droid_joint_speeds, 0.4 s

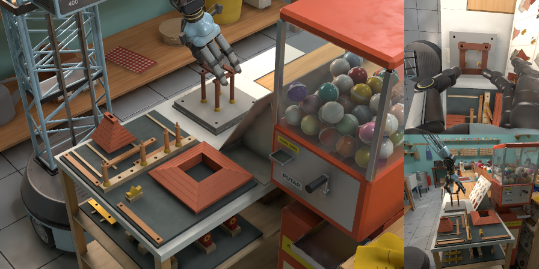R joints 6 33 10 114 19 34 -13, 656 95 1035, 1 27 -96, 100 -2 1, 45, tips 0 -35 176, 30 95 176, 0 33 178, -30 99 175. Torso joints 622. Camera 1872 -1013 2041, -59 52 -62, 68 74 -2

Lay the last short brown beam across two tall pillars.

[0.01, 0.06, 0.00, 0.00, 0.01, -0.06, -0.01, 0.80, 0.000, 0.000, 0.000, 0.000, 0.000, 0.000, 0.000, 0.000, 0.000, 0.000, 0.000, 0.000, 0.000]
